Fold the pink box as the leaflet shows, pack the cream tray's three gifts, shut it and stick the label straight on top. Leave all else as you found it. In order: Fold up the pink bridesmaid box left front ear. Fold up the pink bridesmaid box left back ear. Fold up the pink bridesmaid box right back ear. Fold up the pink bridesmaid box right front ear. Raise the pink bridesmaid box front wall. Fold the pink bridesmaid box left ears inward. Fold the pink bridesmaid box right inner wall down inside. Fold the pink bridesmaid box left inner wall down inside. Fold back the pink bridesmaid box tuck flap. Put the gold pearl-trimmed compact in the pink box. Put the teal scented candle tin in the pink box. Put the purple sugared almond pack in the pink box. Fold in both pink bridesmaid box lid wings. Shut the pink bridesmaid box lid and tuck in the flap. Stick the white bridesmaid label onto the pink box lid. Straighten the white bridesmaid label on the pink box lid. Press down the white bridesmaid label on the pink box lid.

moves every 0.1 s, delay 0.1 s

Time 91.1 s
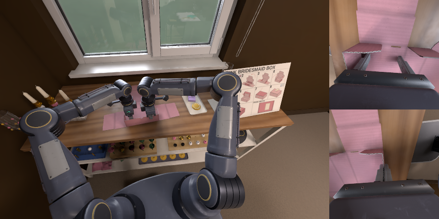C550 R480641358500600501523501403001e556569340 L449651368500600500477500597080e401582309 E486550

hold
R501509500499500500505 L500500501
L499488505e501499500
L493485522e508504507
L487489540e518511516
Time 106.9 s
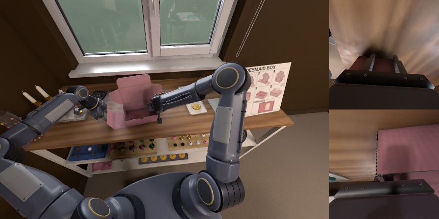C550 R485648386484578560403500475007e552553329 L418648362531595507471502596052e376587284 E486550

L502489498499486499500
L503485498499483499500
L505484498499481499500
L507483498499481500500e503484493
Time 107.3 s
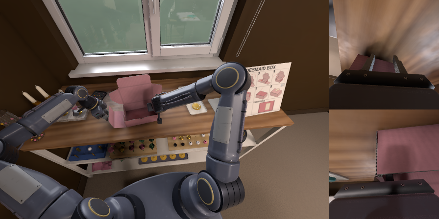C550 R486648386484578560403500475007e552553329 L419645362529595512451504587052e377583282 E486550

L508484498500481500500
L509485498500481500500
L510487498500481500500
L512489498501481500500
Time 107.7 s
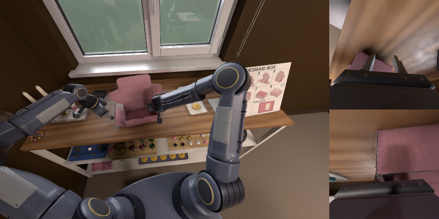C550 R485648386484578560403500475007e552553329 L421639361525595519429505571052e378575278 E486550

L513490498501481500500
L513492498501481499500
L514494498501481497500e506487494
L513497498502481496500e505489494
